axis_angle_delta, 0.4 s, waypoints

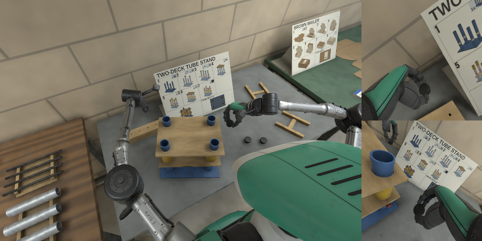R 503 -154 134, -1 15 -99, 100 4 0, 25, tips 15 26 124, 24 66 125, 6 66 125, -10 42 56, -22 41 51. L 783 173 121, 0 -13 -99, -100 3 -1, 26, tips 15 -24 124, 23 -65 125, 6 -64 125, -10 -42 56, -22 -41 51. Base. Camera 157 236 770, 57 -23 -79, -43 -90 -4

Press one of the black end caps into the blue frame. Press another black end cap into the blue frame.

right position: -0.2 2.5 11.7; rotation: -0.08 0.05 1.00 5.0; gripper: 1.0; thumb: 0.1 2.0 -0.6; index: -0.1 -1.1 -0.3; middle: 0.0 -1.0 -0.4; ring: 0.1 -0.1 0.1; little: 0.1 -0.1 0.1
left position: -4.5 -1.1 10.1; rotation: -0.04 0.05 -1.00 9.7; gripper: 1.0; thumb: 0.1 -1.9 -0.5; index: -0.1 0.7 -0.2; middle: 0.0 0.9 -0.3; ring: -0.1 -0.1 -0.1; little: 0.0 0.0 0.0
base: 0.0 0.0 0.0
